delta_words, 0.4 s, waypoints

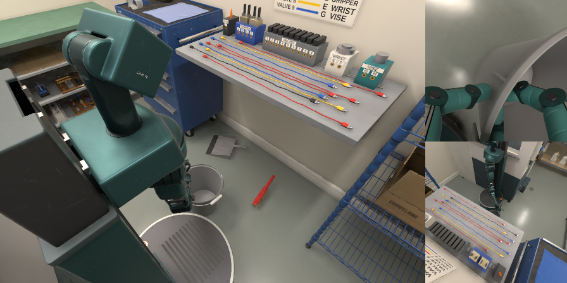R -229 1161 694, 9 94 34, 93 -20 31, 10, tips 0 -15 148, 10 6 147, -11 6 148. Base. Camera 1391, -2 72 69, 100 3 0

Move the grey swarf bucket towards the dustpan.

R right 0 open 11t500492505i504502505m497502505
